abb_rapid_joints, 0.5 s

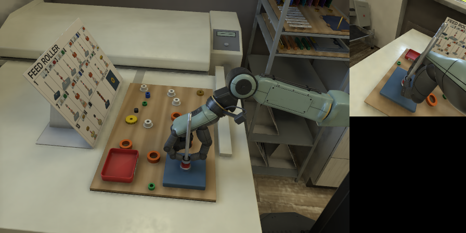R joints 10 -2 105 17 -66 -2, 577 4 67, 5 27 -96, 100 -9 3, 9, tips 22 36 128, 24 74 131, 8 54 75, -14 52 67. Torso joints 830. Base. Camera 660 532 663, -7 -77 -64, -100 6 3
MoveAbsJ [10.2,-1.6,105.0,17.4,-65.7,-1.9], vmax, fine, tool0;
g_MoveTo 9.3;
Set_thumb [22.4,35.9,128.5];
Set_index [23.9,74.5,130.8];
Set_middle [8.1,54.1,75.4];
Set_ring [-13.6,51.9,67.0];
Set_torso [829.5];
Set_base [0.0,0.0,0.0];

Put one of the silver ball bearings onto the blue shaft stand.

MoveAbsJ [10.0,-1.9,102.8,17.4,-62.8,-2.6], vmax, fine, tool0;
g_MoveTo 0.0;
Set_thumb [22.5,40.1,127.0];
Set_index [24.7,68.7,128.2];
Set_middle [8.2,53.3,75.9];
Set_ring [-13.6,52.0,67.0];
Set_base [0.1,0.0,0.0];
